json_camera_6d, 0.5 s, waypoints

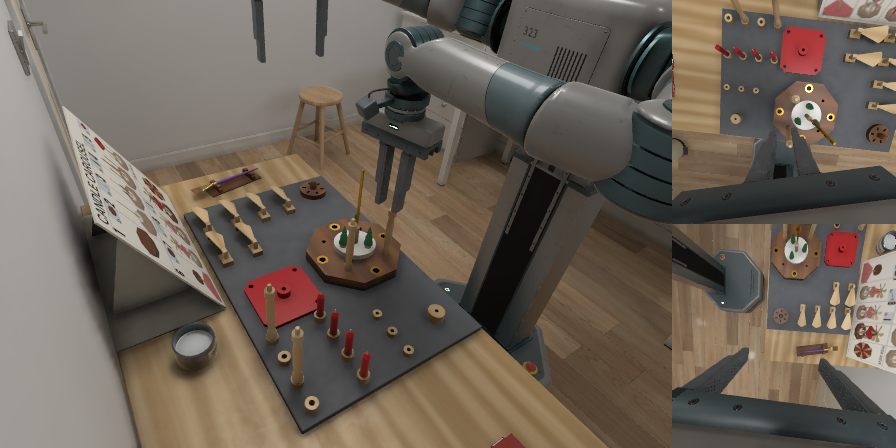R -99 -379 916, -5 78 62, -88 25 -40, 128. L 97 -43 754, -6 79 61, -73 -46 51, 26. Base. Camera 622, 6 -78 -62
{"right": {"position": [-0.099, -0.379, 0.916], "rotation": [0.468, 0.568, -0.677, -0.882, 0.253, -0.398], "gripper": 0.128}, "left": {"position": [0.097, -0.043, 0.754], "rotation": [-0.680, 0.417, -0.603, -0.730, -0.456, 0.509], "gripper": 0.026}, "base": [0.000, 0.000, 0.000]}

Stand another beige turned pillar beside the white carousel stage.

{"right": {"position": [-0.099, -0.379, 0.915], "rotation": [0.468, 0.568, -0.677, -0.882, 0.253, -0.398], "gripper": 0.128}, "left": {"position": [-0.008, 0.065, 0.598], "rotation": [-0.680, 0.417, -0.603, -0.730, -0.457, 0.508], "gripper": 0.026}, "base": [0.000, 0.000, 0.000]}
